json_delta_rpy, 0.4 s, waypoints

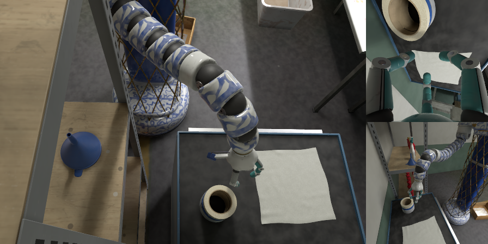R 849 361 179, 26 20 -94, -83 54 -12, 53, tips 0 -35 146, 30 17 147, -30 17 147. Camera 1078 112 1092, -41 6 -91, 1 100 6

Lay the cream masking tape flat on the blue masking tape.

{"arm": {"position": {"x": -1.2, "y": 1.7, "z": 1.1}, "rotation": {"roll": 0.0, "pitch": 0.1, "yaw": 0.0}, "thumb": {"thumb_x": 0.0, "thumb_y": -0.1, "thumb_z": 0.0}, "index": {"index_x": 0.5, "index_y": -0.2, "index_z": -0.5}, "middle": {"middle_x": -0.1, "middle_y": 0.2, "middle_z": -0.4}}}
